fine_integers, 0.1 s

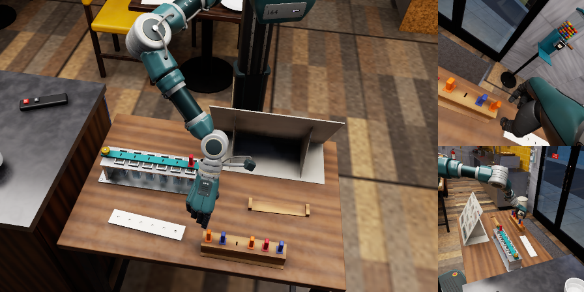R 610 -305 139, -1 0 -100, 90 -44 0, 21, tips 15 22 124, 16 72 125, 6 43 74, -10 40 66, -21 39 59. Base. Camera 1171 -408 1099, -64 14 -75, 18 98 4
60995,-30474,13870,-26671,-16599,105,2083,1538,2181,12423,1552,7182,12540,631,4346,7410,-981,4043,6576,-2145,3875,5939,0,0,0

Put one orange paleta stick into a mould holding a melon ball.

63070,-30282,12162,-25627,-18210,-74,2084,1548,2175,12424,1545,7161,12536,637,4352,7469,-985,4046,6513,-2124,3868,5942,0,0,0
